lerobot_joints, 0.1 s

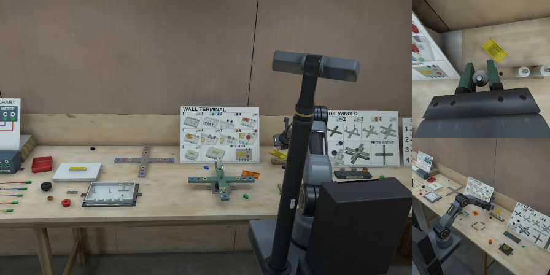R joints 12 43 91 -70 -9 -117, 702 -107 124, 77 -1 -64, -2 -100 0, 25. Torso joints 499. Base. Camera -862 573 978, 88 -16 -45, -17 -99 4
{"j1.pos": 11.9, "j2.pos": 42.6, "j3.pos": 90.7, "j4.pos": -70.5, "j5.pos": -8.8, "j6.pos": -116.5, "grip.pos": 26, "t1.pos": 498.6, "forward.pos": 0.0, "left.pos": 0.0, "turn_left.pos": 0.0}

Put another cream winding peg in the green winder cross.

{"j1.pos": 6.7, "j2.pos": 38.9, "j3.pos": 93.8, "j4.pos": -81.4, "j5.pos": -5.7, "j6.pos": -103.6, "grip.pos": 15, "t1.pos": 498.6, "forward.pos": 0.0, "left.pos": 0.0, "turn_left.pos": 0.0}
